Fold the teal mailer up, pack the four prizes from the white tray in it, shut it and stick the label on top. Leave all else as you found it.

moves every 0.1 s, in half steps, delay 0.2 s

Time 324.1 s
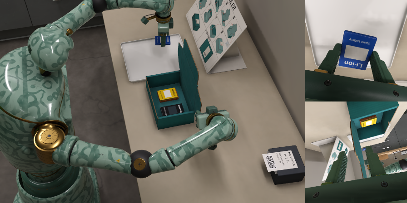C552 R543820485482562577402496480036e486806424 L506844602501600501497499600054e435796619

L503502371499490502500
L509502373500490500500
L516500373498492499500
L521502374498492499500
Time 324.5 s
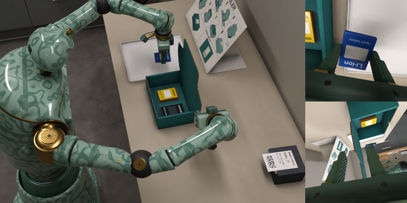C552 R543820485482562577402496480036e486806424 L506845574500600501489499599054e444793610

L522502375498492499500
L522500375498492499500
L524500373498492499500
L524500373500492497500
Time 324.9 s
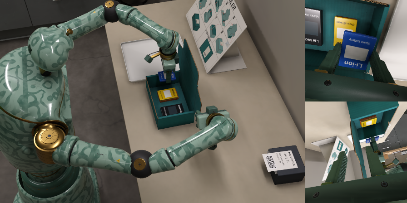C552 R543820485482562577402496480036e486806424 L510845550499600500484499599054e453791597

L521500384500492497500
L513500428
L503500475
hold
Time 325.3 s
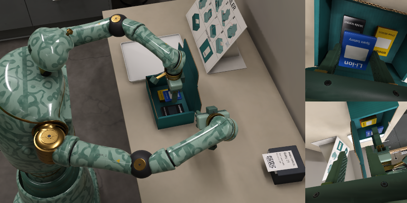C552 R543820485482562577402496480036e486806424 L515846524500600501478499598054e461791572

hold
hold
hold
L499528502
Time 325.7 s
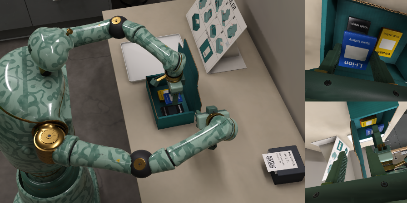C552 R543820485482562577402496480036e486806424 L515846524500600500478500598054e461791572

L499560502
L499574502
L500568500
L498552499
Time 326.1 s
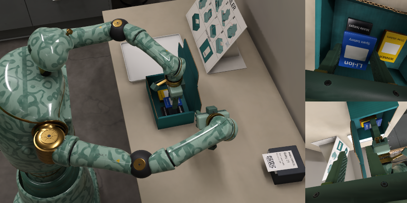C552 R543820485482562577402496480036e486806424 L515856524500600500478500598054e462797573

L497536500500500500500
L497520500
L498508499500500500515
hold
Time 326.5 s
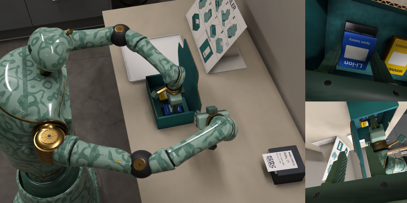C552 R543820485482562577402496480036e486806424 L515865524500600500478500598054e462803573

hold
hold
L499492502
L499456502
L498414503498502499495
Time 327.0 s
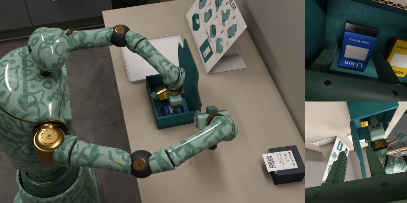C552 R543820485482562577402496480036e486806424 L515866524500600500478500598069e462803572

L492390514498506496500
L485390534494514491496
L476426569487532483500
L472462599481546476496
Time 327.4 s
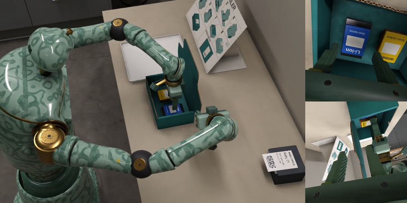C552 R543820485482562577402496480036e486806424 L514847526503600499482502598060e460791579

L471478613479554472500
L470480612480554470496
L468480611480554470500
L465480611480554470496
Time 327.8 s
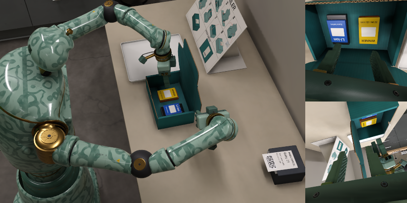C552 R543820485482562577402496480036e486806424 L509838547518596481518516597052e445797610

L465480611480554470500
L469480609478554469496
L482478599478554469500
R499500502 L501476583480554470496
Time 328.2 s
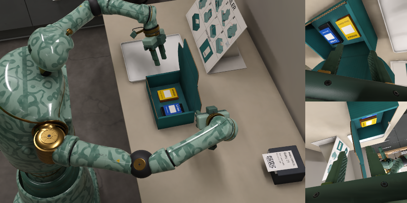C552 R543820485482562577402496480036e486806424 L502833571528586457559520579044e423808628

R499508512e502512511 L536474556481554471500
R502516521501498498500e503520522 L567472530480550473496
R502518524 L577478507482540477500
R500514520 L572482496489532482500
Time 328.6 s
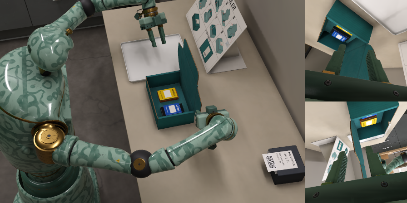C552 R542821486482562577402496480036e486807425 L504828586525573437585514550040e422811629

R497508518 L566482491492526484500
R498506509 L542488491495516489500
R500504503 L516496492
L502498497501500498500
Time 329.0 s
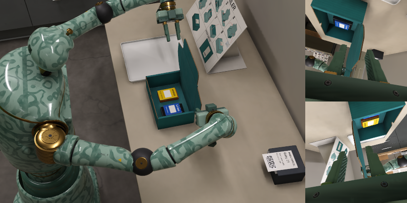C552 R543824491482561577402497479036e487810429 L521823587515561423597504522036e445806611

hold
R498500503 L500502497
R493518527 L506520472e502530494
R484540555500502500500 L511542444500496500500e500556493
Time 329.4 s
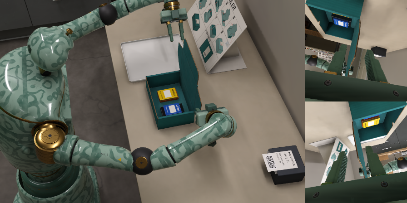C552 R543825492482561577402497479036e487810429 L522823586515561423598503521036e445806610

R485542554 L512542447
R490526535500502500464 L505526466500498500464
R494510515 L500510483
L499502494
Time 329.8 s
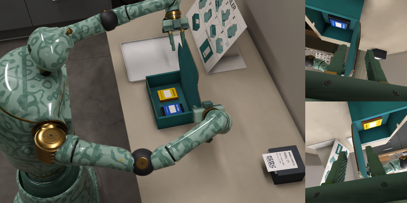C552 R541832501482562577402497480036e486816431 L524831577516562423597503523036e445815609

hold
R498500499500502500500
R493500500498518499500 L495500496502484501500
R488500499498536499500 L488500493502462501500
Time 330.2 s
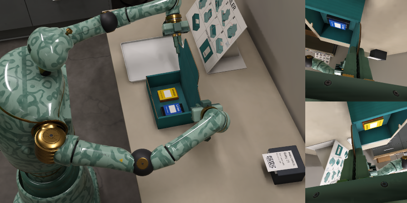C552 R540833502483562577402497480002e486817431 L524832576517562423597503523002e445815609

R480500500498546499500 L482500491503452500500
R479500502498548499500 L481500489501452498500
R479500502498548499500 L482502487501452498500
R478500503500548497500 L482502487501452498500
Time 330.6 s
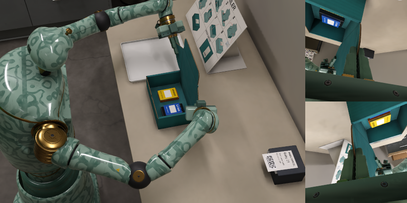C552 R538833502501562578400498503002e483822420 L522831575534562430589502545002e435821618

R478502506500548497500 L483502485501452498500
R477502508500546497500 L485502484502452497500
R478504509501546498500 L485504484502454497500
R480504510501544498500 L486504482501454496500
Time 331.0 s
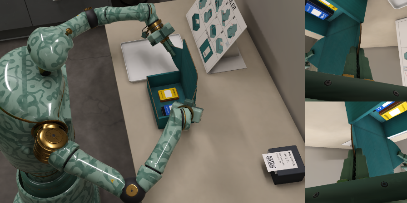C552 R533833503536561571410501544002e477823407 L518831572562561450563500578002e421824627

R481506513501544498500 L489504482501454496500
R482506514502546497500 L490504480501456496500
R484508515504546495500 L491506481499456494500
R484508515504544495500 L493506480499456492500
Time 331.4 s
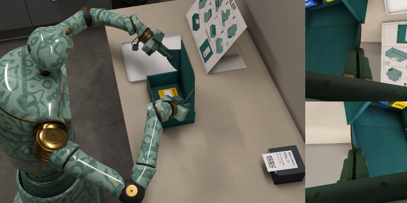C552 R529833505562557554432503574002e478825411 L515832568578558477530497595002e421825626

R484510515506542492500 L493508480500456490500
R484512518509542492500 L494510478499456487500
R483514517511540488500 L492512477497460483500
R482516514513538482500 L491514478498464479500
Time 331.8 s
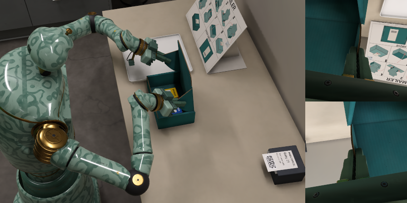C552 R525834508581550531463503593002e481830425 L513833564586550505495498600002e430831618

R481522509513524472500 L486520482503476470500e506546468
R479528502510508463500 L479526487508492462500e478534499
R477534498511500458500 L477530491512500457500e465528514
R477534498509498457500 L479532492512502457524e467524511
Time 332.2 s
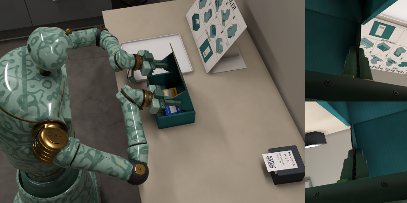C552 R522837510595529514486498599002e478840433 L510836561591530527471503596002e432841611

R484526498506498472500 L486524492510504470500
R492512501503498490500
R497504500
L497500500
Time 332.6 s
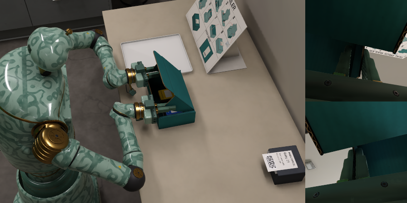C552 R518842509599502516484495599002e476844430 L506842560596504527473505596027e427844612

R498504499499500502500 L464498491
R500504500 L426496483
L443502527508496516500e469502522
L491510590517492537504e467452558
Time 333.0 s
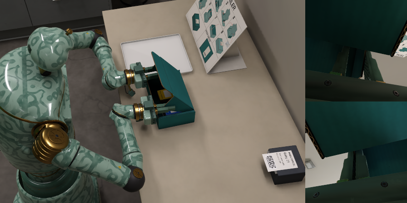C552 R517842509599502517484495599002e476844430 L501842558596504526474504596026e424848612

L522494605526498546500e472414571
L526470586533510546504
R502502497 L526448552534524545500
L530436527533534539506
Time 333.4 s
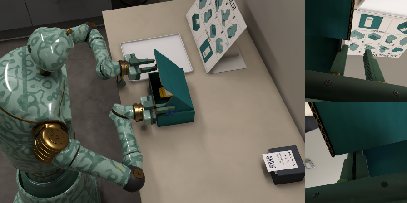C552 R517843510599502517484496599002e476844430 L498842572593522530473487595030e419838622

L529430514533538536500
L528430509533538536505
L527434500533538536500
L529438491530540537505
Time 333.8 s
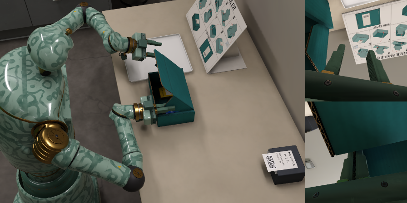C552 R517843509599502516484496599002e476844430 L505827580588545516507454589047e418814630

L529444481529540539500
L529448471532540538504
L528450466532540538500
L526452462529538539504
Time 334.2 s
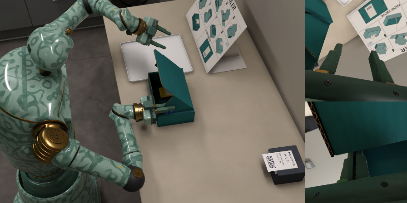C552 R517843509599502516484496599002e476844430 L512814578575566504546443568056e428802625

L522454459529538539500
L520458455528538540500
L511476438521530545500
L498500414512522551500
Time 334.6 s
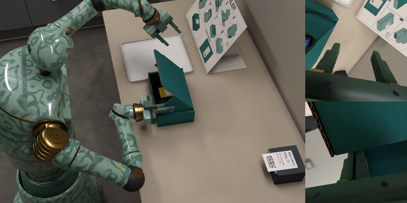C552 R517843509599502516484496599002e476844430 L518804569554584502578449537060e442788611

L486522398504512552500
L477536396496504549503
L481528429496500532500
L491512471498498513500
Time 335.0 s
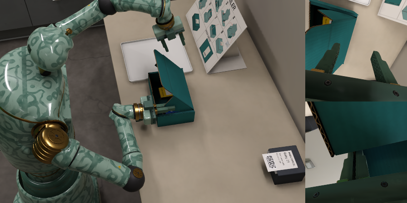C552 R517843509599502516484496599002e476844430 L517805553523597504595477521060e452779593

hold
hold
hold
hold
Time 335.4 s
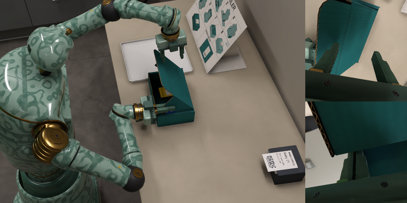C552 R517843509599502516484496599002e476844430 L515809544508600502597492522063e455777583

hold
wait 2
L473518503500506500500
L451536506500512500500
L454544506
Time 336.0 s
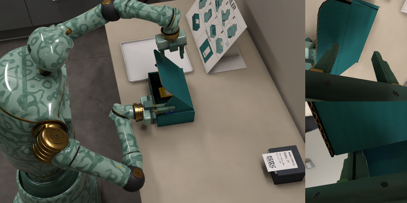C552 R517843509599502516484496599002e476844430 L514809544508600502597491521063e454778586

L470546500
L486552499
L499552502
L509548504
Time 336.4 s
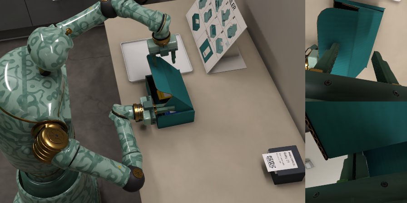C552 R517843510598502517483496598002e476843430 L506818544509600501598491517063e452784594

L515540503
L518534506
L518528506501500498480
L510520503
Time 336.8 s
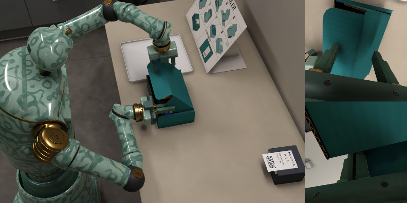C552 R517843509599502516484496599002e476844430 L507826545508600501598492517063e454789594

R499500502502500501523 L500514500
hold
L500506500501500498500
hold
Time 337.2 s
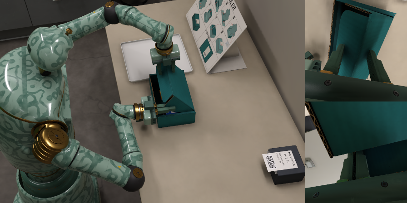C552 R518843509599503515485497599007e476844431 L509829545508600501598492517044e454791594

R494498498
R456498492e488520499
R423498483497500500500e476538499
R442496465474508501500e478534496
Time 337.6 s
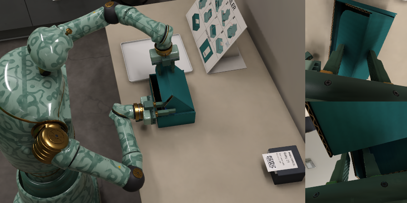C552 R517843509599503516485496599026e476844430 L509830545508600501598492517044e454791594

R485496447451516499500e488514489 L500504500502500497500
R520496443441516499500e502488477 L493516500505500484500
R546494444437514498500e516464467 L481530499505500469500
R576490451435508497500e532430459 L477536498506500462500
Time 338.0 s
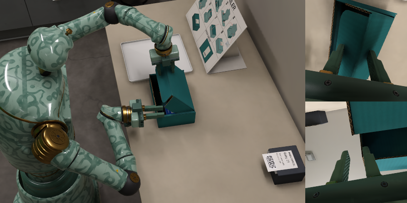C552 R507842500599506508491520598026e473848427 L508830545510599502598489516044e453792596

R600488455437504498503e539404454 L480538497507500460500
R610488455437502498500e535394459 L482538497508500462500
R610488455437502498500e526396467 L482540497508500462500
R612486456438502499500e518406476 L484542498506500462500
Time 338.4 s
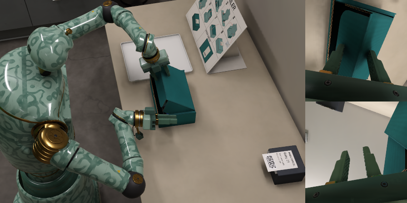C552 R525840490600506499497563578029e480830418 L504837544538592506591461515044e449799605

R612484456438500499500e512416487 L487538498505500466505
R612486456437500501500e509426494 L487526498502500494500
R612488453439500502500e508434503 L488512499496500522509
R610490445449502505500e504444505 L487506498494500535500
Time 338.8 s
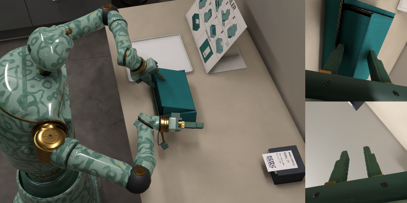C552 R549837480600504495498591540029e483811415 L501845544560580510579439513050e447806607

R609492433460504510500e502454504 L485504497494500538508
R602496421475504517500e500462500 L484506495492500538500
R596500414487506521500e498470499 L484506498493500537508
R592500409496508522500e501478506 L482508497494500538500
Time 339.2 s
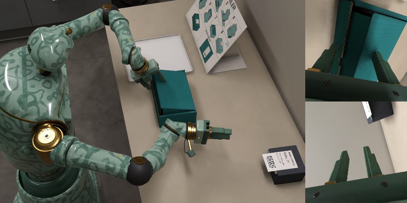C552 R574835466599507491494600506029e484801416 L498847543538592507591461515066e449802606

R583502414499508522500e505486516 L482508497493500537505
R551502448499506514500 L487510498492500534500
R516500485 L488514499495500531500
L491522498499500519500
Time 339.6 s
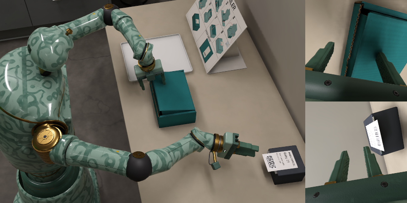C552 R593835447597521485480598504029e484798419 L495848543512599501598488516080e451801603

L496526499
L497518500
hold
hold
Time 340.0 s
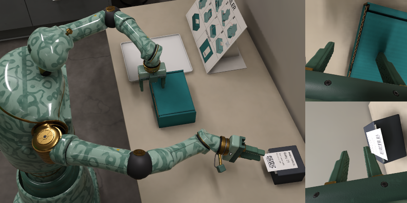C552 R593836447596522484478598504029e484798419 L494852542501600500599499516080e451803601

R502528504500484497500
R504554508500468493500
R507568508502464491500
R510566510500466493500
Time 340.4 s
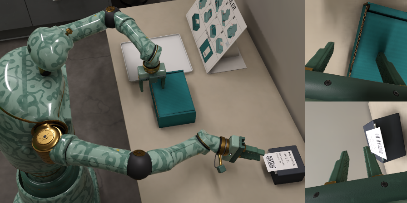C552 R594840447597521492479598502029e484802416 L494852542501600500599499516080e451803601

R528548513499474494500
R546526512500486497500
R536512509500494500500
R515504503500498500471
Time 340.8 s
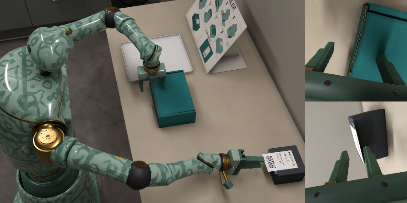C552 R599851449598516512484599498029e484814421 L494852542501600500599499516080e451803601

R504500501 L497506500
hold
hold
R499502502
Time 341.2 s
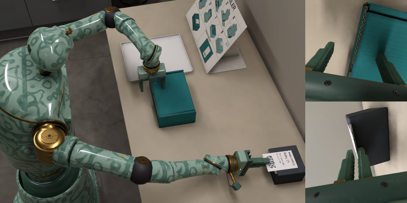C552 R603852450598515514485599498000e485816424 L494852542501600500599499516080e451803601

R497492500
R493482500
R488464499e498460479
R487450501
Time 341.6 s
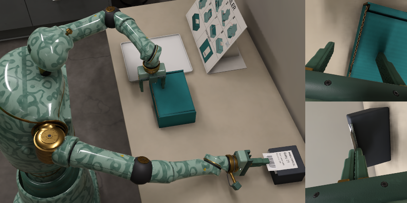C552 R603851450598515514485599498000e485816423 L494852542501600500599499516080e451803601

R486438509501496498500
R475434524502492494500 L497504500
R446454550504482488500 L497490500
R417482576505474484500e479502447 L497474500
